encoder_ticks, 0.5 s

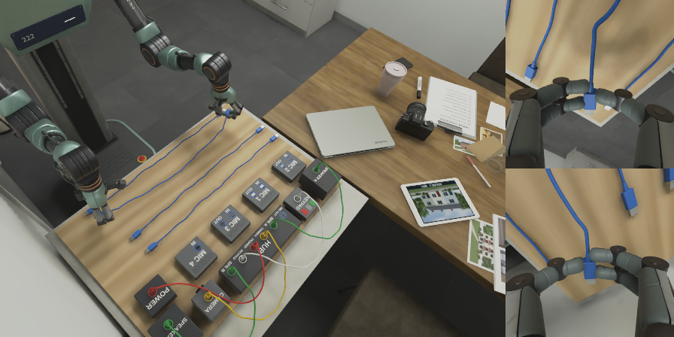R joints 36 -3 78 -8 -107 23, 612 -237 74, 11 -9 -99, 90 -41 14, 7, tips 0 -14 129, 12 8 130, -12 13 129. L joints 34 5 82 -3 -109 26, 599 300 76, 11 12 -99, -86 -49 -15, 7, tips 0 14 129, 12 -8 130, -12 -12 130. Torso joints 651. Base. Camera 1153 -300 1006, -30 44 -84, 75 66 8
2456,2015,2933,1956,828,2313,7,0,-14,129,12,8,130,-12,13,129,2432,2102,2976,2014,810,2348,7,0,14,129,12,-8,130,-12,-12,130,651,0,0,2048

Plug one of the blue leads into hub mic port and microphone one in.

2408,2002,3149,1982,931,2632,0,0,-2,121,12,-2,125,-12,4,125,2391,2078,3185,2017,929,2672,0,0,2,122,12,2,124,-12,-2,125,651,0,0,2048
